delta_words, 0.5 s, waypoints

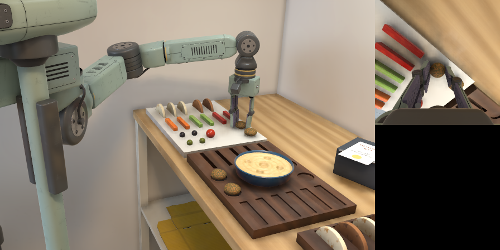R 179 475 1200, 0 100 0, 88 0 -47, 34. Base. Camera 517, 1 38 93, 100 -2 0

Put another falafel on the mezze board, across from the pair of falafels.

R right 20 up 39 near 52 cw 1 close 2 B500500500
